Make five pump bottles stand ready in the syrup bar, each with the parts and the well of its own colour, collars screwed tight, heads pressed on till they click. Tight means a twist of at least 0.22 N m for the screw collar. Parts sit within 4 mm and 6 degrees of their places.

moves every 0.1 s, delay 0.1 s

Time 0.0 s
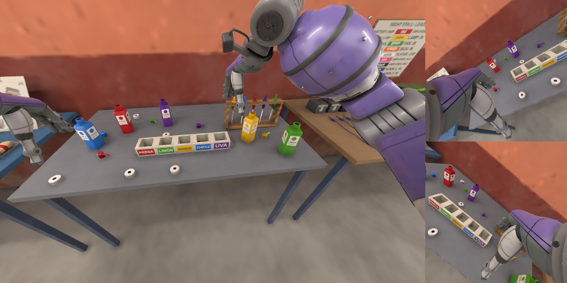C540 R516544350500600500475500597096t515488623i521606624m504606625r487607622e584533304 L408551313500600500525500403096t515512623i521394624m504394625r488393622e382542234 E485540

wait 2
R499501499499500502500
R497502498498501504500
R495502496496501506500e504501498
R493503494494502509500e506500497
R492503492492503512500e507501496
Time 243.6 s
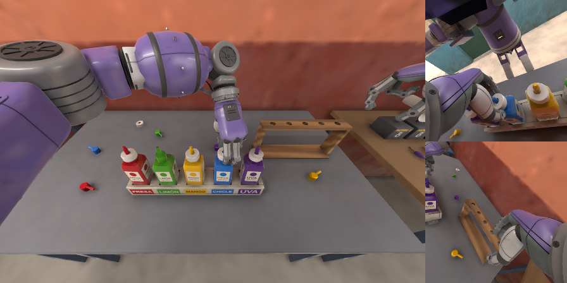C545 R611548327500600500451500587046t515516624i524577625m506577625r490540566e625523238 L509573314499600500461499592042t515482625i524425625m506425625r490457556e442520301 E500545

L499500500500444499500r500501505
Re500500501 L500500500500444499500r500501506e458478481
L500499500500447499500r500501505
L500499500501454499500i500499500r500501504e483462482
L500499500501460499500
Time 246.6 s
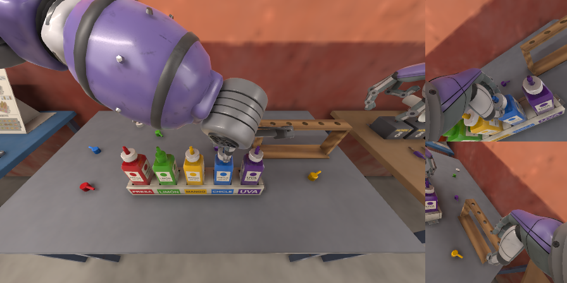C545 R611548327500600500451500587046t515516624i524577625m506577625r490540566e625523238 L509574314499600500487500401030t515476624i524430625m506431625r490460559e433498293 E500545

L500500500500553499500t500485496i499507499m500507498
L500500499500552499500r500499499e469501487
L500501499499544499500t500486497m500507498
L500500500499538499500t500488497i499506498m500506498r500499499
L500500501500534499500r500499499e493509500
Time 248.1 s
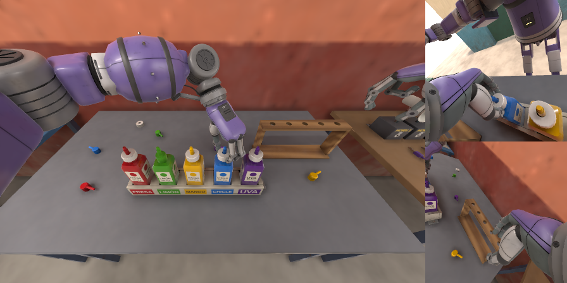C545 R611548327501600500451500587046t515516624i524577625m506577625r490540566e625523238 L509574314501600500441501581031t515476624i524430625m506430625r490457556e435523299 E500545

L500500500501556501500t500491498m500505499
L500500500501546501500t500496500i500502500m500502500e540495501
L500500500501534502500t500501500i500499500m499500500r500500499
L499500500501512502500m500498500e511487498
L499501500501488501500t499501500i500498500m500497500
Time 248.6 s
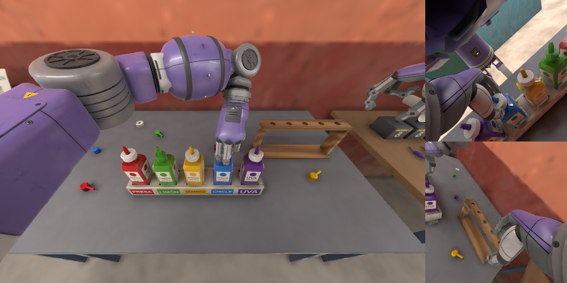C545 R611548327501600500451500587046t515516624i524577625m506577625r490540566e625523238 L509574314501600499524501597032t515478625i524429625m506431626r490457556e456523301 E500545

L499500501501466500500t499501500i500497500m500497500
L499500500501453500500t500503500i500495500m500496500
L499500500500447500500t501503500i500497500
L500500500500444500500r500500501e448496492
L500500501500443500500m500499500r500501505
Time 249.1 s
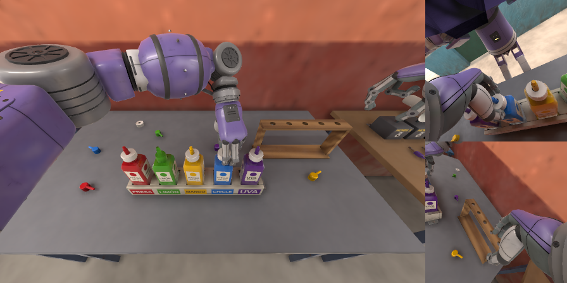C545 R611548327500600500451500587046t515516624i524577625m506577625r490540566e625523238 L509574314500600500468499595041t514481625i524425625m506426626r490457556e443522301 E500545

L500499501500443499500e451487485
L499500500500445499500r500501505
L499499500500445499500r500501505e465471480
L500499499500450499500r500501505
L501499500501456499500
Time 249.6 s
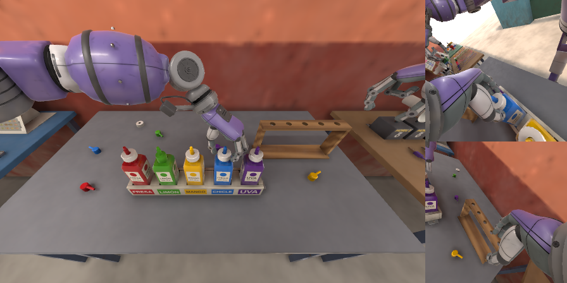C545 R611548327500600500451501587046t515516624i524577625m506577625r490540566e625523238 L509574314499600500401499516042t515482625i524425625m506425626r490459563e419509292 E500545

L501499500501461499500e506450484
L500499500501466499500
L499499499500470499500e518459487
L500500498499472500500e509484495
L500500499500472500500e499506503
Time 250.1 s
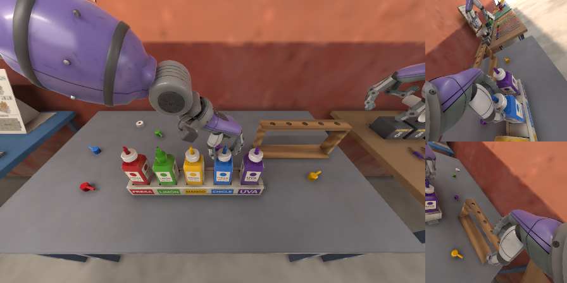C545 R611548327500600500451500587046t515516624i524577625m506577625r490540566e625523238 L509574314499600500409499458042t515482625i524425625m506425626r490459566e424490286 E500545

L500500501500464500500e498519510
L500500502501453500500
L501499501501445499500
L502499500501443500500e546495512
L501500500500445500500
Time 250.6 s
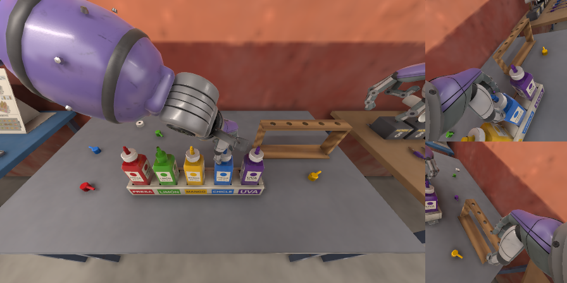C545 R611548327501600500451501587046t515516624i524577625m506577625r490540566e625523238 L509574314500600499459500409042t515482625i524425625m506425626r490459566e430494290 E500545

L500500500500445501500t500498500i500501500m500502500e549509513
L500500500500454501500t500494500i500505500m500506500
L500501499500464501500
L500501499500487501500t500495500i500505500m500505500
L500501499500512501500t501497499i499500500m500501499
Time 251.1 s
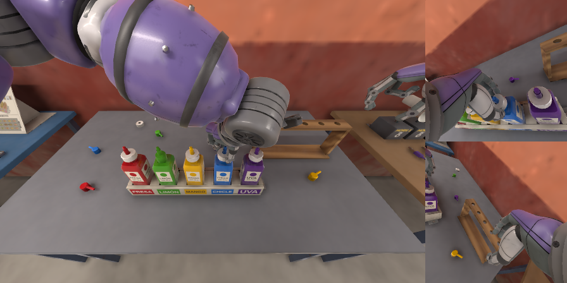C545 R611548327501600500451501587046t515516624i524577625m506577625r490540566e625523238 L509574314501600500542500409034t514479625i524428625m506429626r490459566e450497295 E500545

L500500500500533500500t502491498i499503499m500504498r500500499e473496496
L500500500499547500500t501484496i499507498m500507497r500500497
L500500500499553500500t501480495i499510498m500510497e449504492
L500500500500556500500t501477493i499511497m500511496r500500497
L500500500500555499500r500500497e452509488
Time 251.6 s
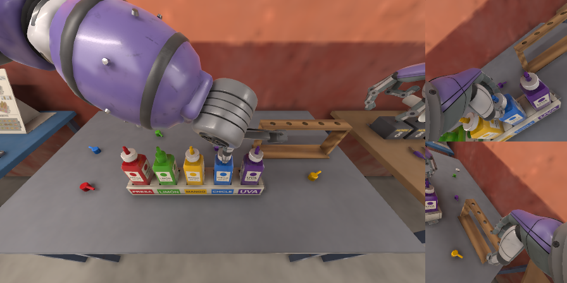C545 R611548327500600500451500587046t515516624i524577625m506577625r490540566e625523238 L509574314499600499487499401030t515476624i523430625m506431625r490459563e436497293 E500545

L500500499499553499500t500478494i499512498e464503487
L500500499499547500500t500479495i499511498m500511497r500500497e478496489
L500500500500539499500t500480495m500510497
L500500501500534499500t501482495i499509498m500509497r500499497
L500500501500533499500t500486497i499506499m500507498e494515503
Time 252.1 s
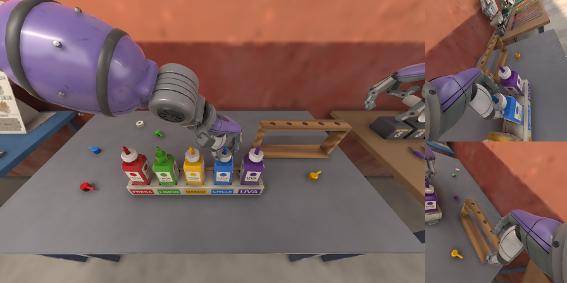C545 R611548327500600500451500587046t515516624i524577625m506577625r490540566e625523238 L509574314499600500415499447030t514476624i524430625m506431625r490459559e420498288 E500545

L500500501500534500500t500488497i499505499m500506498r500499498
L500500500500536500500t500491498i499504499m500505499r500499499
L500500500500538500500t500491498
L500500500500546500500r500499499e515534515
L500501500500553500500i500505499
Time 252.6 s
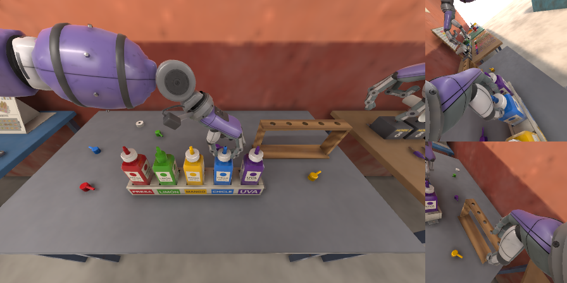C545 R611548327501600500451500587046t515516624i524577625m506577625r490540566e625523238 L509574314499600500401499514031t514476624i523429625m506431625r490457556e420516293 E500545

L500501499500555500500t499490498i500506499e539519518
L500500499500556500500
L500500499500556500500
L500501500501555501500e552504510
L500501500501556501500t500490498i499505499
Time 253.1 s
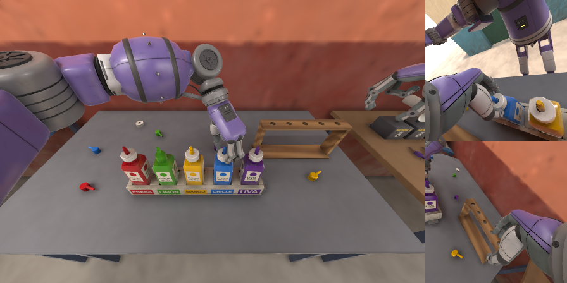C545 R611548327501600500451501587046t515516624i524577625m506577625r490540566e625523238 L509574314501600500448501585031t514476624i524430625m506431626r490457556e437523300 E500545

L500500500501552501500t500493499i499503500m500503499e546495502
L500500500501542501500t500498500i500501500m500501500
L500500500501529502500t500501500i500499500m500499500e524491498
L500501500501516502500i500498500m500498500
Lt499501500i500497500m500497500
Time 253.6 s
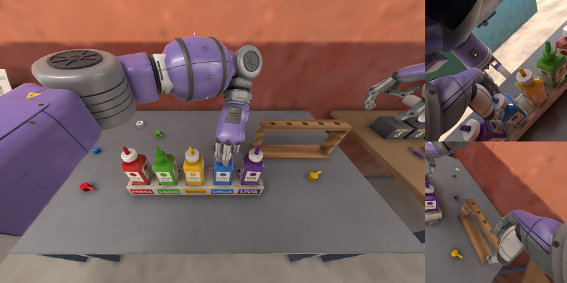C545 R611548327501600500451501587046t515516624i524577625m506577625r490540566e625523238 L509574314501600499527501596033t515478625i524430626m506431626r490457556e457522301 E500545

Lt499502500i500497500m500497500
Lt500504500i500496500m500495500r500501502
L500500500501499500500r500502506
L500500500501492500500r500502508
L499500501500481500500m501499500r500502506
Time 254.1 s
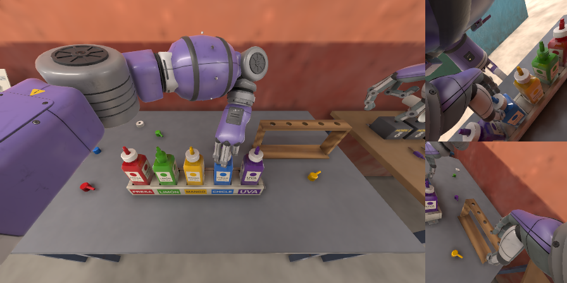C545 R611548327500600500451500587046t515516624i524577625m506577625r490540566e625523238 L509575314500600500530500595043t514482625i524424626m506424626r490459559e457521301 E500545

L499500501500467500500t501500500r500501504e474500500
L500500500500454499500r500500503
L500499500500447500500e452499496
L499499500500445500500r500500501e448495492
L499499500500445499500
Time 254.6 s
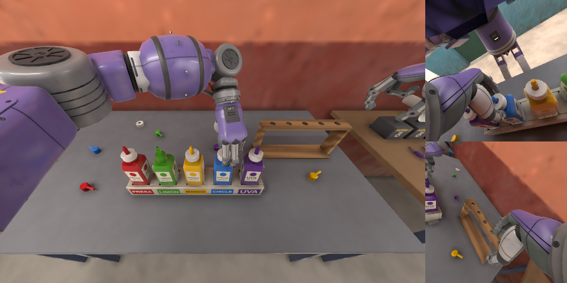C545 R611548327500600500451500587046t515516624i524577625m506577625r490540566e625523238 L509574314499600500468499595043t515482625i524424626m507424626r490460566e443522301 E500545

L500500500500444499500e450488485
L500500500500445499500
Re500501500 L500499500500445499500e465472481
L500500499500451498500
L500499500500457498500e490459483
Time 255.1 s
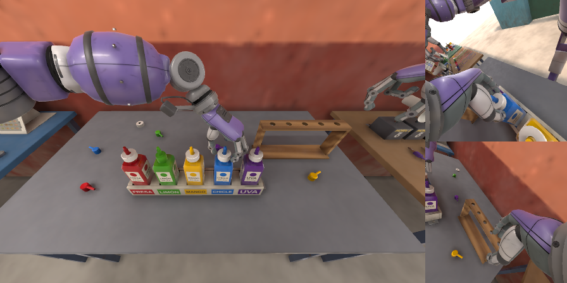C545 R611548327500600500451500587046t515516624i524577625m506577625r490540566e625523238 L509575314498600500403498526043t515482625i524424626m507424626r490460566e421514294 E500545

L501499500501463499500e508447484
L501500500501467500500
L500500499500473500500e531446483
L499500499499476500500e529459485
L499499499499477500500e515481492
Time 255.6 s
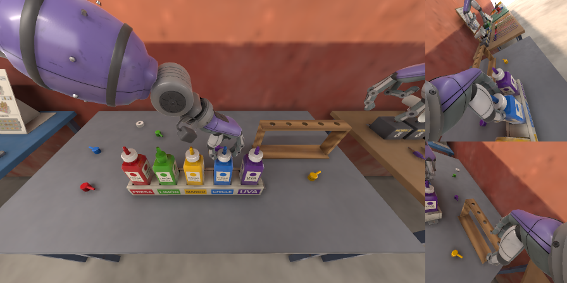C545 R611548327500600500451501587046t515516624i524577625m506577625r490540566e625523238 L509575314499600500409499458043t515482625i524424626m507424626r490460566e429484284 E500545

L500500499500476500500e499504503
L500501500500468500500e489525513
L500500502500456500500e495534520
L500499502501448500500
L501498501501444500500
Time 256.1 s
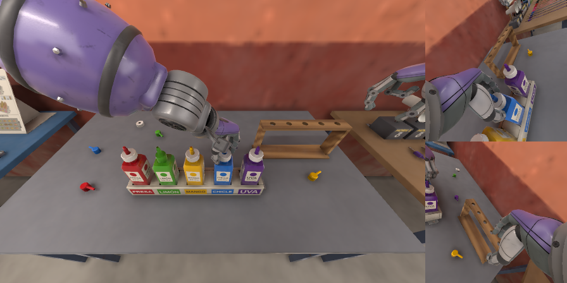C545 R611548327500600500451501587046t515516624i524577625m506577625r490540566e625523238 L509575314499600499440498420043t515482625i524424626m507424626r490460566e427491288 E500545

L502500500501445500500e546503513
L501501500500444500500t500498500i500502500m500502500e548510513
L500501499500453501500t500494500i500506500m500506500
L500500499500465501500
L500500498500486501500t500495500i500505500m500505500
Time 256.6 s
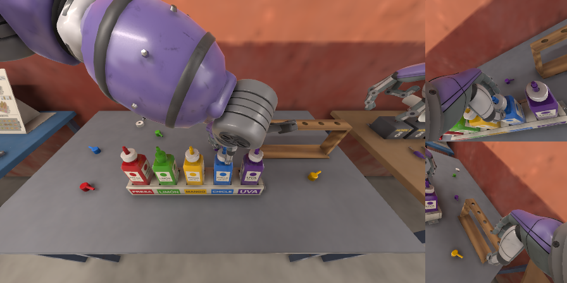C545 R611548327501600500451501587046t515516624i524577625m506577625r490540566e625523238 L509574314501600500531500405039t515480625i524426626m507426626r490460566e447495294 E500545

L500500499499510501500t501495499i500502499m500502499
L500501500499531500500t502488497i499505499m499505498r500500498e474497497
L500501500500545500500t501481495i499509498m499508497r500500497
L500500500500553500500t502473491i498513496m500512495r500500497
L499500500500555500500t501473491i499514496m500512495r500500497e448507490
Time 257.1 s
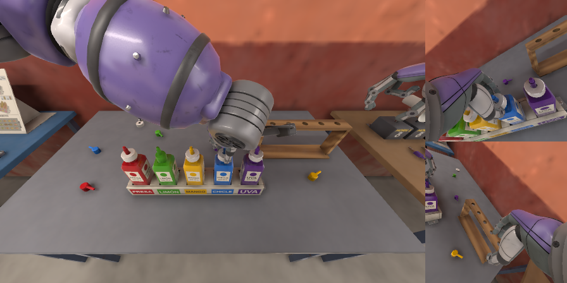C545 R611548327500600500451500587046t515516624i524577625m506577625r490540566e625523238 L509574314500600500508500400031t516476624i524430625m506430625r490460564e442495294 E500545

L499500500500555500500t501472491i498516496m500514495r500500497
L500500500500554500500r500500497e463503487
L500500500499548499500r500500497e478498489
L500500500499540499500r500499497
L500500500499535499500
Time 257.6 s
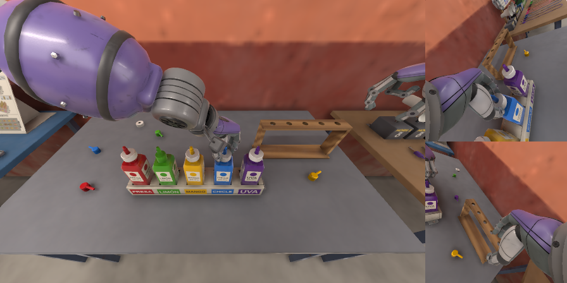C545 R611548327500600500451500587046t515516624i524577625m506577625r490540566e625523238 L509574314499600500419499441029t515475624i523430625m506431625r490460559e420497288 E500545

L501500501500534499500e487534507
L501500501500536500500i499515496r500499498e485556512
L499500500500539500500t501477493i499512497m500510497e492561512
L499500500500543500500r500499499
L500500500500549500500t501474492i498514496m500512496r500499499
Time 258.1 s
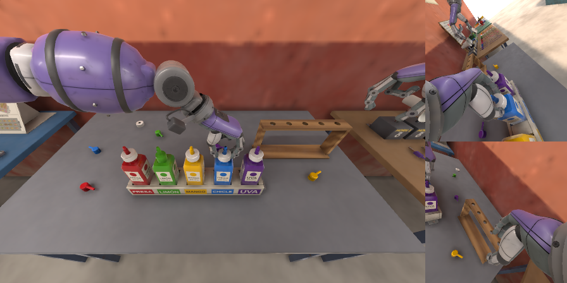C545 R611548327500600500451500587046t515516624i524577625m506577625r490540566e625523238 L509575314499600500400499503030t515476624i524431625m506431625r490458556e417520293 E500545

L501500500500554500500t501471490i498515496m499514495
L500500500500555500500t499479494i499512497m500509497e541514516
L500500499500556500500t497477493i499513497m500509497
L500500498501555501500t493475492i499515496m501509497e550500512
L499500498501556501500t490472490i499517495m501510496e551493508
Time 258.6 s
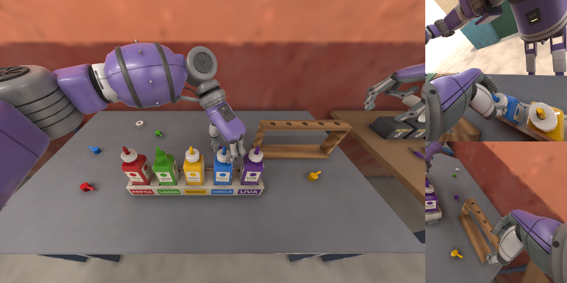C545 R611548327501600500451501587046t515516624i524577625m506577625r490540566e625523238 L509575314500600500437500578028t523475624i523429626m505434625r490457555e433527299 E500545

L498500499501557501500t485472490i499517495
L499500500500552501500t483473490e545490501
L500500500501542501500t480474490i498514496m502512495e534484499
L501500501501527501500t482478491i499508498m501516494
L502500500501513501500t498479492i499504499m500517494
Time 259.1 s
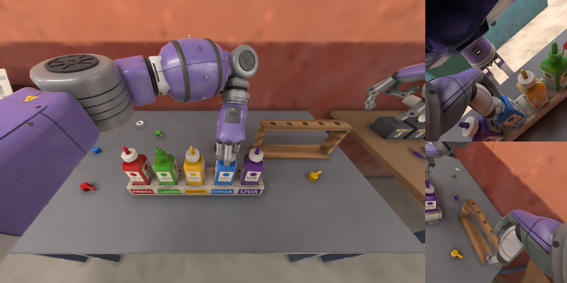C545 R611548327501600500451501587046t515516624i524577625m506577625r490540566e625523238 L509574314501600500520500598015t520466622i523443622m506431625r490457555e456523301 E500545

Lt499482494i500502500m499516495
Lt499484494m499515495
Lt496488496i500500501m499513496
L501500500500500500500t496491497i500498501
Lm500512496
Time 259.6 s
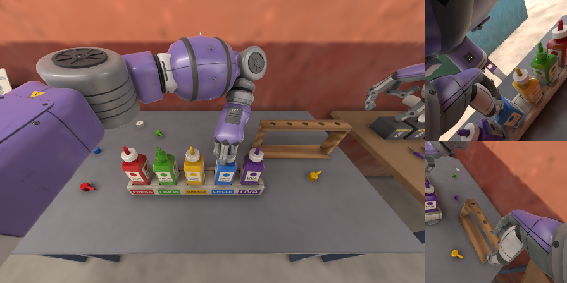C545 R611548327501600500451501587046t515516624i524577625m506577625r490540566e625523238 L508574314500600499531501595008t521462622i522446622m506432625r490457555e458522301 E500545

Lt496489497i500500501m500513496
Li500501500m500513496
L500500500500500500500
Lt496488495i500502499m499514495
hold
hold
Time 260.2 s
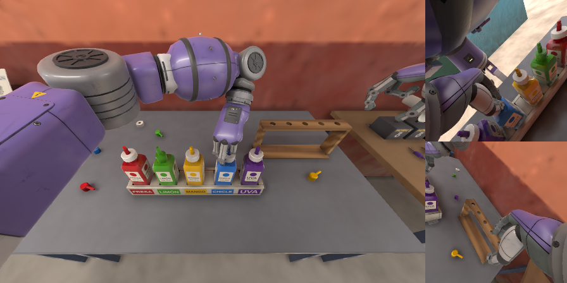C545 R611548327500600500451501587046t515516624i524577625m506577625r490540566e625523238 L508574314500600498532502595007t521462622i522446622m506434626r490457555e458523301 E500545

L500500500500500500500
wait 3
Lt496489496
Lt495495499i500496502m500509497r500501502
Lt494508502i501487503m500500499r500502506
Lt494517502i501481503m500493499r500504507
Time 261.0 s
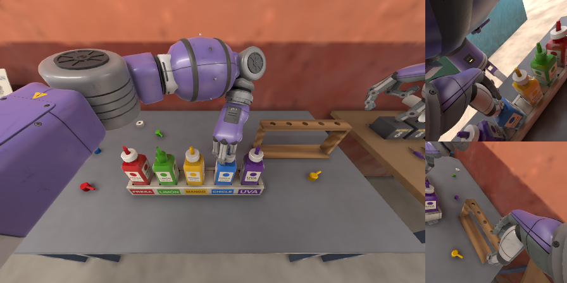C545 R611548327500600500451500587046t515516624i524577625m506577625r490540566e625523238 L508574314500600497533503594010t521463623i523442624m506434626r490458558e458523301 E500545

Lt493518501m500491499r500502507
Lt493517501i501492500r500500506
Lt494511500m500497500
Lt497506500i500499500
Lt500499500
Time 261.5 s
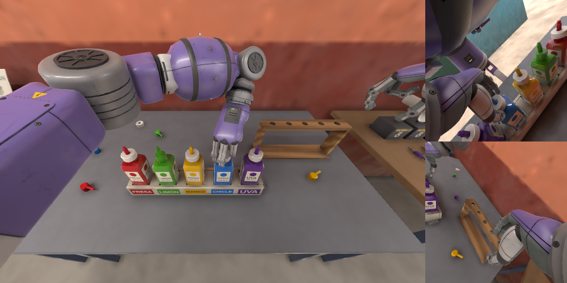C545 R611548327500600500451500587046t515516624i524577625m506577625r490540566e625523238 L508574314500600497533502595043t513485624i524427625m506426625r490460566e458523301 E500545

Lt502496500
hold
hold
L503501500502499500500
L505501500503496500500t500501500i500498500m500498500e499495499
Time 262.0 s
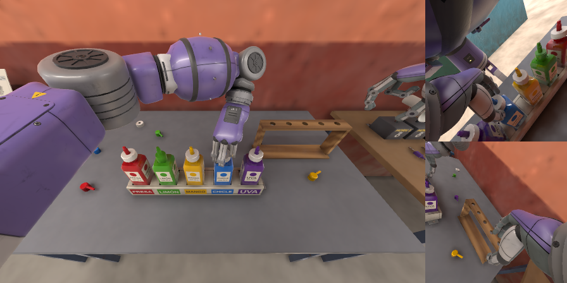C545 R611548327500600500451500587046t515516624i524577625m506577625r490540566e625523238 L508574314500600499532501595040t515481624i524426626m506426625r490460566e458523301 E500545

L504501499503489500500e494495500
L501500500501479500500e485497500
L499500500500467499500
L499500500500456499500e462499499
L499500500500452500500
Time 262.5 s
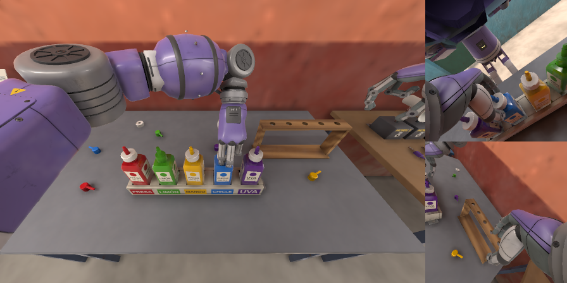C545 R611548327500600500451500587046t515516624i524577625m506577625r490540566e625523238 L509575314500600501496499600043t515482624i524424626m506424625r490460566e452521301 E500545

L500500500500450500500
L500500500499451499500e455494491
L500500500500451499500
L500499500500450499500
L500500499500450499500e463482484
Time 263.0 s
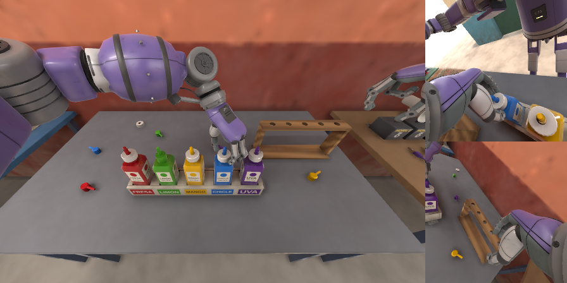C545 R611548327500600500451500587046t515516624i524577625m506577625r490540566e625523238 L509575314498600501420498559043t515482624i524424626m506424625r490460566e431519298 E500545

L500499500500451499500
L500499500500453499500e484459482
L500500499500461499500
L500499499501472499500
L500499500501484499500
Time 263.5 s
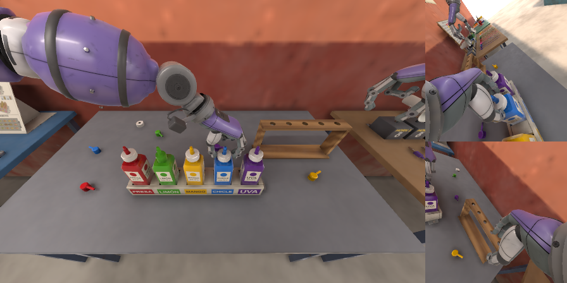C545 R611548327500600500451501587046t515516624i524577625m506577625r490540566e625523238 L509575314499600499401499484043t515482624i524424626m506424625r490460566e420503290 E500545

hold
hold
L500500500t501497500i500503500m500503500
Lt501492500i500509500m500508500
Lt500495500i500505500m500506500
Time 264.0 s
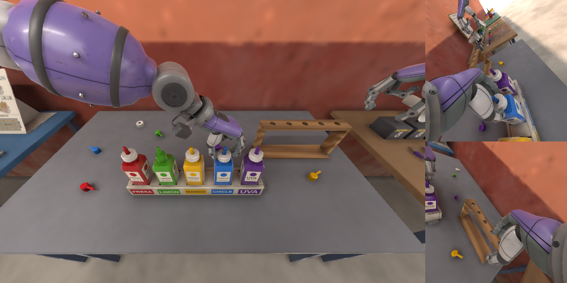C545 R611548327500600500451500587046t515516624i524577625m506577625r490540566e625523238 L509575314499600500403499476037t515480624i524428626m506427625r490460566e421497288 E500545

Lt500492499i500503499m500502499r500500499
Lt501483496i499506498m500504498r500500497
Lt503472492i499511497m499510496
L500500500500501500500t503473492i498513497m499512496r500500497
L500500500500509500500t502473491i498516496m500514495r500500497
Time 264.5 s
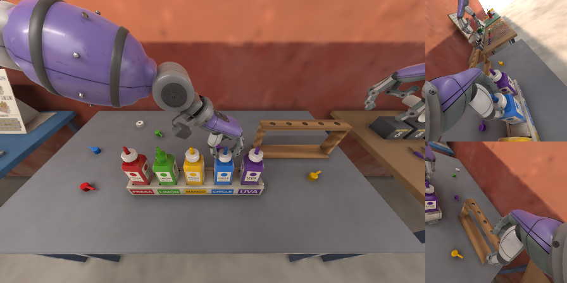C545 R611548327500600500451500587046t515516624i524577625m506577625r490540566e625523238 L509575314499600500403499476030t516475624i524430625m506429625r490460563e421497288 E500545

L500500501500520500500t502473491r500500497
L500500501500533500500r500500497
L500500500500544500500t500472490r500500497e508541516
L501500499500549500500
L501501498500551500500t494472490i499517495m500509497r500499497e531524517
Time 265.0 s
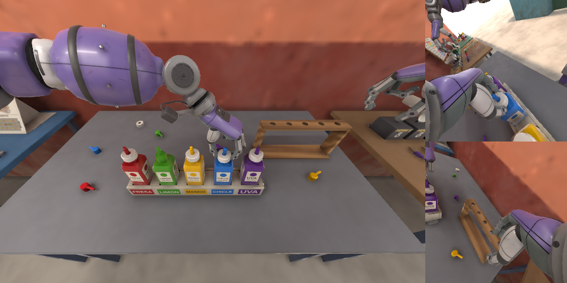C545 R611548327500600500451500587046t515516624i524577625m506577625r490540566e625523238 L509575315499600501406499535028t525474624i522429625m506435623r490460559e422515294 E500545

L500501498500551501500t489472490i500518495m500506498
L500501497500552501500t484473491i500520495
L499501498500551501500t483474490i500521494m501503499r500499499e545509511
L499502499500552501500t491477492i500522494m500506498
L497502501501551502500t507485495i499516496m500506499r499498499e547500505
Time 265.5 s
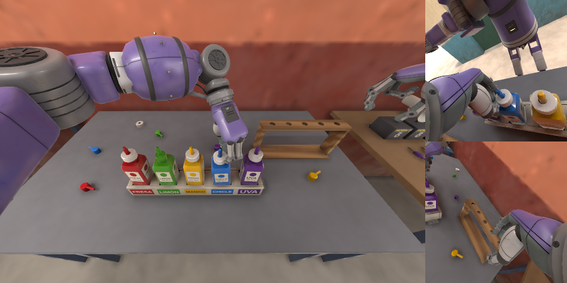C545 R611548327500600500451501587046t515516624i524577625m506577625r490540566e625523238 L510574314501600500468501595000t510452616i523434624m506441622r490458556e443522301 E500545

L494501502502549502500t507497500i499513497m500504499
L492501504502541502500t505502502i500510498m500501500r500499500
L490502505502529502500t502507504i502507499m500498501e519494499
L489502506502516503500t501508504m500499501e510493499
Lt501509504i503501500m500498502e501497499
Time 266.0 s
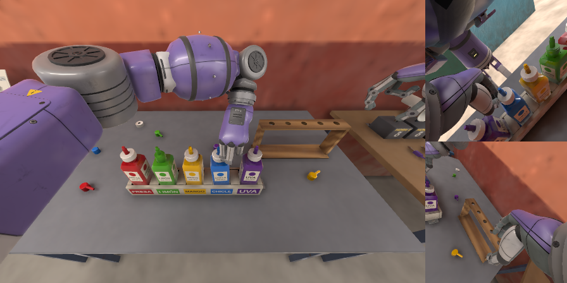C545 R611548327500600500451500587046t515516624i524577625m506577625r490540566e624523238 L511574313503600500528500596000t515455620i521441624m506441623r490456556e457522301 E500545

Lt500508502m500498501
Lt500507502i503497501m500497501r500501502
L490501505t500506501r500502503
L498501502t500507502i503494502m500497502r500503510
L506501498t500507501i503492502m500496501r500503507
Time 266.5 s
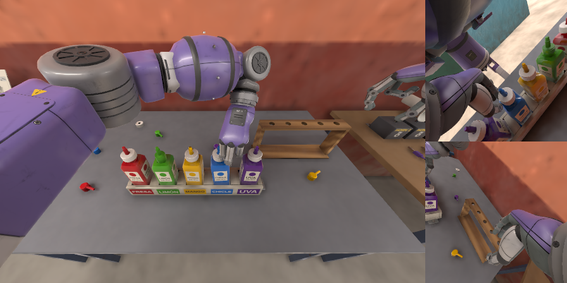C545 R611548327500600500451500587046t515516624i524577625m506577625r490540566e625523238 L512574313502600499530500595012t515466623i521440624m506438624r490458558e458522301 E500545

L507501498t500511501i504485502m500491501r500501506
L504501499t500514500i503480500m500487500
Lt500513500i500488499m500488500
Lt500508500i499496499
Lt500503500
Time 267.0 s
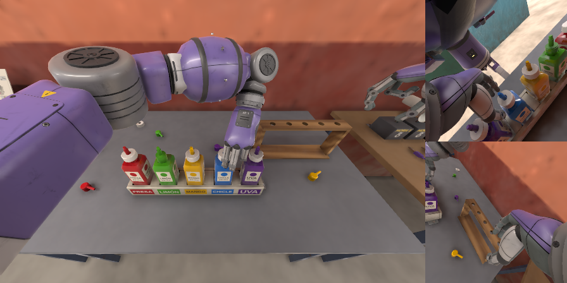C545 R611548327500600500451500587046t515516624i524577625m506577625r490540566e625523238 L514575312500600501530499595048t515484624i524421625m506422625r490460566e462522301 E500545

hold
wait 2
L495500502
L490500504
L488500505
L488500505
